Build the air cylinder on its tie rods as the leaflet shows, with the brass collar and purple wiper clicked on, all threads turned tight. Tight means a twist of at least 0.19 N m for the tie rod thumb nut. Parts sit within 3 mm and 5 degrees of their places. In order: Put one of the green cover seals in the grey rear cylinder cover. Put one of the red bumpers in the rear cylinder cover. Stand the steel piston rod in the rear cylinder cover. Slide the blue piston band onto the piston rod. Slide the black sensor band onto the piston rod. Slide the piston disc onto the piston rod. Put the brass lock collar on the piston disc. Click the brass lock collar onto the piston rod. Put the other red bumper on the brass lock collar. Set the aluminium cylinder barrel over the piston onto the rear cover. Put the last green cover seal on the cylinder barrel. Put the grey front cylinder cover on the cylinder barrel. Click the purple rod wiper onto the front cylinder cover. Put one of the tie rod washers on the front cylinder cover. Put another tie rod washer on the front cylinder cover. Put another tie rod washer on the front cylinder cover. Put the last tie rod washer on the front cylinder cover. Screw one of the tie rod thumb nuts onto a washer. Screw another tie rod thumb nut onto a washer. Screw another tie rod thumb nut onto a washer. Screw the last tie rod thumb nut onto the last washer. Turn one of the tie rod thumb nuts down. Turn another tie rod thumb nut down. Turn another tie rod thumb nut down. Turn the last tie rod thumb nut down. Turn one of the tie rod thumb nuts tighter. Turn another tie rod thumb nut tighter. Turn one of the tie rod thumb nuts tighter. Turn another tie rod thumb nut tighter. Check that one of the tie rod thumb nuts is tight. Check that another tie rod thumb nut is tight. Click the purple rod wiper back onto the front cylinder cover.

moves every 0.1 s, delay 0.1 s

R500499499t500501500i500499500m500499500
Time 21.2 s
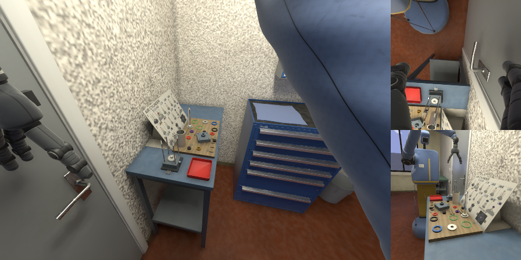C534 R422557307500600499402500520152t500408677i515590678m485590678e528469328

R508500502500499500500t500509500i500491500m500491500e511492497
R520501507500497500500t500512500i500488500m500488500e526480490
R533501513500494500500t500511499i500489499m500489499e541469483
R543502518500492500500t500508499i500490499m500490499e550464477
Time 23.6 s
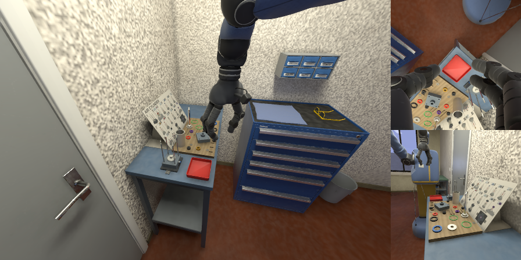C534 R532568358499600499412499453053t500461677i515536678m485536678e626460302

R547503521501492499500e524507488
R547503522501492499500e522508489
R547502522501492499500e521507489
R547503522501491499500e519508490
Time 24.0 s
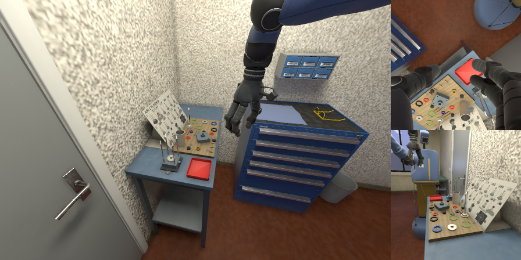C534 R551570366499600499417499444053t500461677i515536678m485536678e634462298

R546502521501491499500e517508491
R545503521501492498500e515507492
R539502519501493499500e512506494
R530501514501495499500
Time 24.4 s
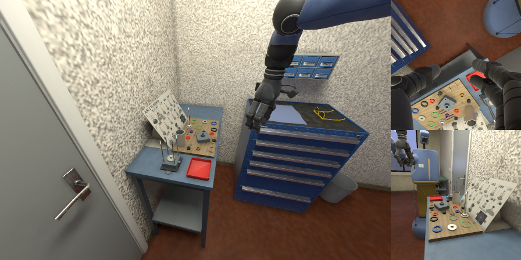C534 R572572376499600499426499433053t500461677i515536678m485536678e643466293

R518500508501497499500
R506499503
hold
hold
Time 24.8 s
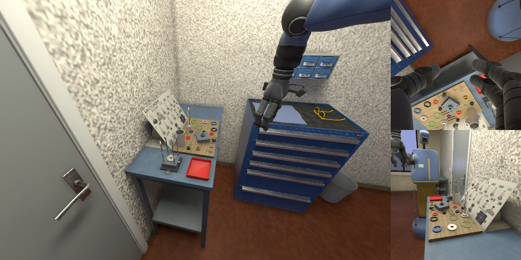C534 R578573379499600500428499431053t500461677i515536678m485536678e644467292

hold
hold
R499498499
R498497498
hold
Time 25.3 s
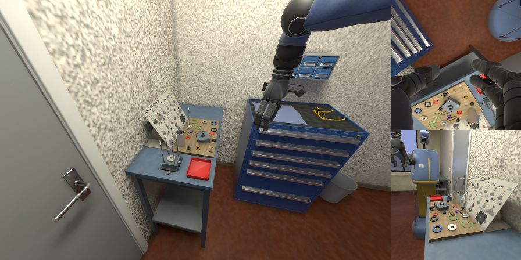C534 R577573379499600500428500431053t500461677i515536678m485536678e644467292

hold
hold
B501500501
B506502508
R498499500 B516505520
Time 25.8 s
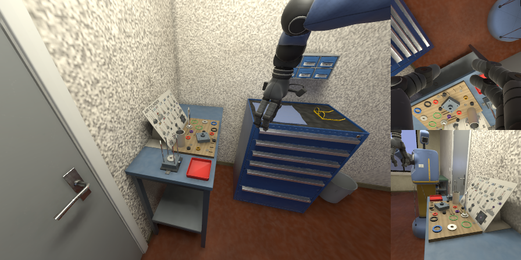C534 R577572379499600500428500431053t500461677i515536678m485536678e643467294

B526509532
B534512543
B541514551
B545515557
